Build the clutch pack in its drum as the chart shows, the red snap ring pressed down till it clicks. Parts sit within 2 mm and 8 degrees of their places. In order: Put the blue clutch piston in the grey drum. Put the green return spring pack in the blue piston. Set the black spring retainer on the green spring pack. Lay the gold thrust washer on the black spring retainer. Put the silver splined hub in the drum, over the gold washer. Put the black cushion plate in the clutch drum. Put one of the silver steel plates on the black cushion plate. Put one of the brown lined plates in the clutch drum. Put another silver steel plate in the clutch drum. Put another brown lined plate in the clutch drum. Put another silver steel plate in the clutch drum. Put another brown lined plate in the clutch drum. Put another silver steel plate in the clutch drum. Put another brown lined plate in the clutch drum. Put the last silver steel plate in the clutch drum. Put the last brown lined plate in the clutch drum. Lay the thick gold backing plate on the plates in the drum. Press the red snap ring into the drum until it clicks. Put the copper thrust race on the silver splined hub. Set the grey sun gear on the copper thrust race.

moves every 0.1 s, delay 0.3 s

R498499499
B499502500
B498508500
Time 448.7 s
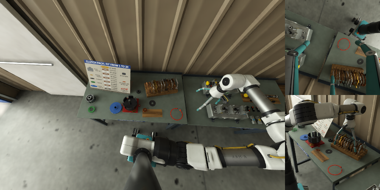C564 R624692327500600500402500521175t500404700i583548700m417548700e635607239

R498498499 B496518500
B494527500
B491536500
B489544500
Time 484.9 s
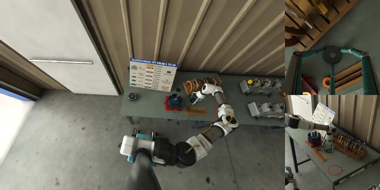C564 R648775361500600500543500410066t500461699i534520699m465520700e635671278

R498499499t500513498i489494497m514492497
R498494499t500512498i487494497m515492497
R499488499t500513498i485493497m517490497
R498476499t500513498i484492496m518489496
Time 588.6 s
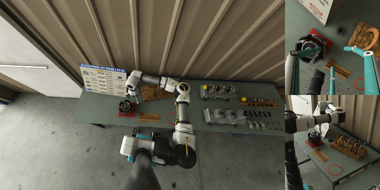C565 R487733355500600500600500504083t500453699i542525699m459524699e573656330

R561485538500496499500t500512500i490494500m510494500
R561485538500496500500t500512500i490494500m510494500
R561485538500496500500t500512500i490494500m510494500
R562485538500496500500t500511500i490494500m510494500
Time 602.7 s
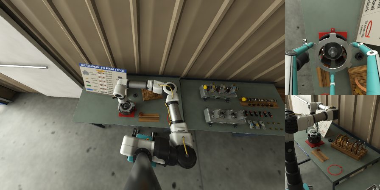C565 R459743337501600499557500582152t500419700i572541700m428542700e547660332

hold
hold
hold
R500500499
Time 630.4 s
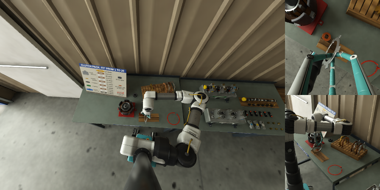C565 R513748314500600500600500500000t500495699i505503699m495503699e601667318

R537523499m499500500
R537530499
R535535499
R529539499
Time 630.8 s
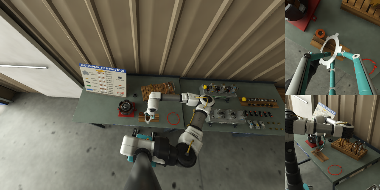C564 R524752314500600500600500500012t500488700i511506699m489507699e612668310

R524541499
R518538499
R512532499t500497499i502501500m498501500
R507520499t500491499i508504500m492504500
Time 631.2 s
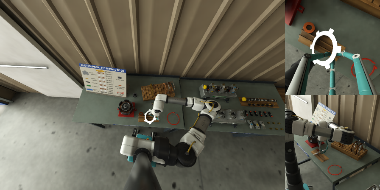C564 R534762314500600499600500500012t500488700i511506699m489507699e620672301

Rt500488499i511506500m491505500
Rt500492500
Rt500499500i502501500m498501500
hold
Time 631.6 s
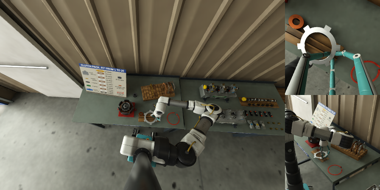C564 R538772314500600499600500500025t500480699i516509699m484509699e621676298

Ri498499500
hold
R498498500
R496490500e501492502
R492483500500499500500t500496500i503502500m497502500
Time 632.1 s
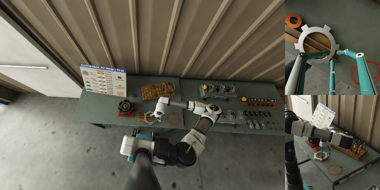C564 R538772314500600500600500500033t500477699i520511699m480511700e622676298

R486483499500494500500t500491500i508505500m492505500
R481488499500488500500t500486500i512507500m488507500
R477495499500482500500t500484500i514508500m486508500
R476499499500478500500t500484500i515508500m485508500
R476500500500476500500t500484500i515509500m485509500
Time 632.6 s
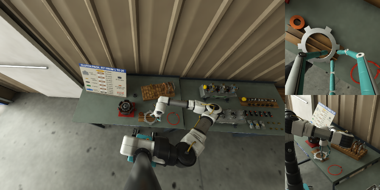C564 R536769314500600500600500502047t500470699i526515699m474515700e620673301

R477501499500476500500t500484500i515509500m485509500
R478501500500477500500t500483500i515509500m485509500
R480501499500478500500t500483500i515508500m485509500
R483500499500482500500t500484500i515508500m485508500
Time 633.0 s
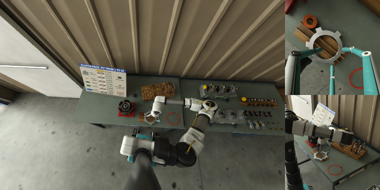C564 R530768314500600500598500521085t500451699i542524700m458524700e615674305

R487500499500486500500t500484500i515508499m486508499
Rt500484500i514509499m486508499
Rt500485500i513508500m487508500
hold
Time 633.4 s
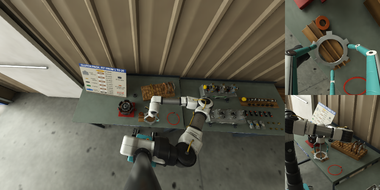C564 R524769314500600500590500545136t500425699i565537700m435537700e609674311

hold
hold
hold
R498506499
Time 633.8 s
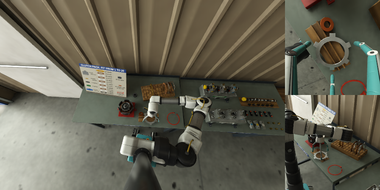C564 R523769314500600500587500549172t500407699i580546700m420546700e608674312

R498513499501501500500
R497517499
R498517499
R498511499
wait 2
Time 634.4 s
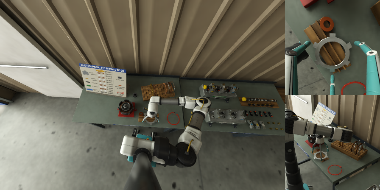C564 R522772314500600500587500549172t500407699i580546700m420546700e607676311

Rt500503500i498499500m502499500
Rt500509500i493496500m507496500
Rt500512500i490494500m510494500
Rt500512500i490494500m509494500
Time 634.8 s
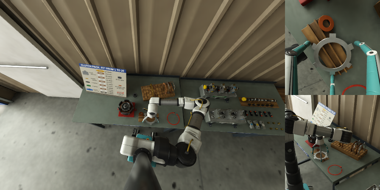C564 R522775314500600500587500549172t500407699i580546700m420546700e607677311

Rt500501500i499500500m500499500
Rt500508502i489494503m511494503
Rt500517503i478487504m523487504
Rt500524503i469482504m532482504
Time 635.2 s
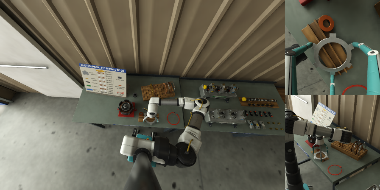C564 R522775314500600500587500548154t500418699i573542699m427542699e607677311

R499498500
R499489500
R498477500
R495459501
R489444502500498500500e499469509
R480435506500496500500e489465515
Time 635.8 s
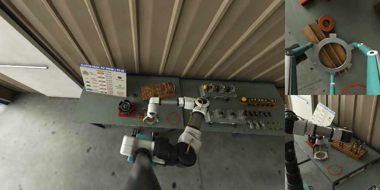C565 R522773314500600500587500548152t500419699i571542700m428542700e607676311

R469433509500494500500e478464521
R457438513500491500500e465468526
R447445517500489500500e454473529
R439455520500487499500e445477531
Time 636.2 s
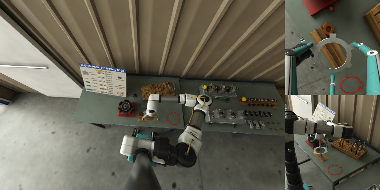C564 R518756316500600500586500551152t500419699i571542700m428542700e605667315

R433463522500486500500e439483528
R429470523500486500500e434484526
R427473523500486500500e434487521
R427476524500485500500
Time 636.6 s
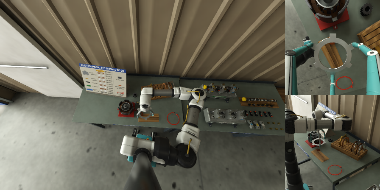C564 R504742321500600500580500560152t500419699i571542700m428542700e594661322

R427477524500485500500
R427488524500485501500
R429500523500485501500
R440521519500488501500
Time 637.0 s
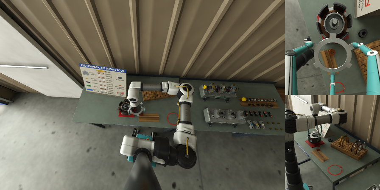C565 R483735328501600500570500571152t500419699i571542700m428542700e574657330

R454538514501490500500
R472543509501494500500
R485538504
R494525502
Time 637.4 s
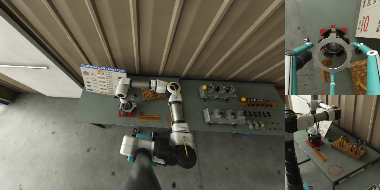C565 R464737335501600499559500581152t500419699i571542700m428542700e554657333

hold
hold
hold
hold
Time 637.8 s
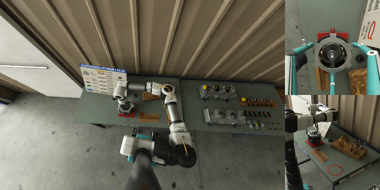C565 R459748337501600500556500583152t500419699i571542700m428542700e547664332

hold
R499500498
R499502498
R499503498500499501500
R500504498
R500505499
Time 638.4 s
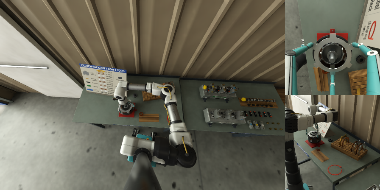C565 R459749337500600500556500583152t500419699i571542700m428542700e547665332

R500506499
R500508499
R499511499
R500515499
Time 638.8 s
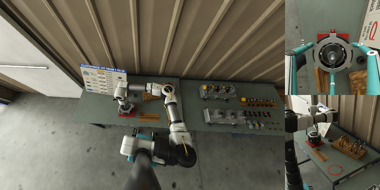C565 R459750337500600500555500583152t500419699i571542700m428542700e547666332

R499519499
R499520499
R499518498
R500512499
